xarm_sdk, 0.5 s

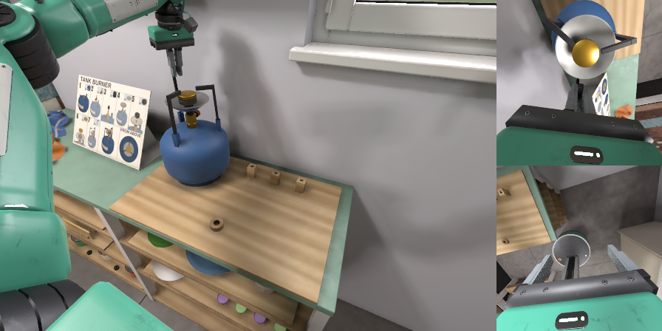R 488 -208 435, 0 0 -100, 0 -100 0, 110. L 664 584 360, 4 12 -99, -92 40 1, 8. Base. Head 29 38. Camera 130 43 569, 69 38 -62, 48 -88 0
right.set_servo_cartesian([487.5, -207.6, 434.9, -180.0, 0.1, -0.1])
right.set_gripper_position(850)
left.set_servo_cartesian([664.4, 583.6, 360.4, 179.5, 7.4, -113.8])
left.set_gripper_position(59)
base.move(0.0, 0.0, 0.0)
head.move(28.7, 38.0)

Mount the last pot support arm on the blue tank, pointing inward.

right.set_servo_cartesian([488.3, -207.6, 434.6, -180.0, 0.1, -0.1])
left.set_servo_cartesian([662.2, 584.7, 345.8, 179.5, 8.3, -114.0])
left.set_gripper_position(0)
